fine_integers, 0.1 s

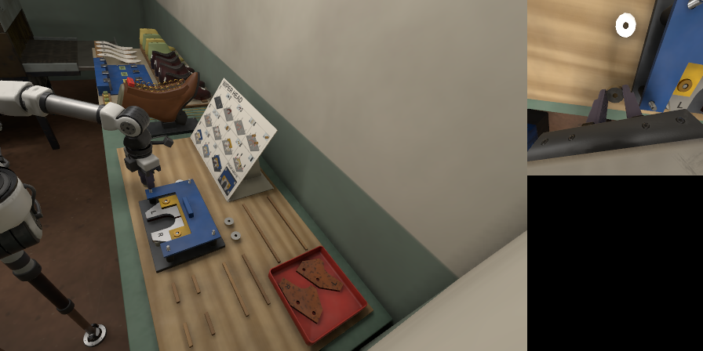R 500 214 61, 1 1 -100, 47 -88 0, 27. Base. Camera 533 -443 649, 39 65 -65, 91 -40 15
49982,21356,6098,-30456,-7543,-165,2687,0,0,0

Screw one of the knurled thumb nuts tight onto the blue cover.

50016,21112,8758,-27940,-14276,-128,0,7,2,-1
